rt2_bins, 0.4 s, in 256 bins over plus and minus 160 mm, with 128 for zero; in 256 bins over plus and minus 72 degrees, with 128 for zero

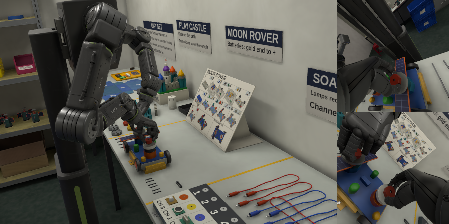R 190 -72 920, 0 0 -100, 99 17 0, 24, tips 12 21 104, 21 57 106, 5 57 105, -8 34 48, -18 35 43. L 192 66 919, 1 0 -100, 90 44 1, 23, tips 14 -21 104, 20 -56 105, 6 -57 105, -8 -34 48, -18 -34 43. Base. Camera -120 -1171 1451, 32 88 -35, 92 -38 -9

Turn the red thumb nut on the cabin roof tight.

0 128 128 128 128 128 128 228 128 124 130 128 129 128 127 130 129 127 129 127 128 128 128 128 128 128 128 128 122 229 128 128 128 128 128 128 128 128 128 128 127 127 128 127 128 128 128 128
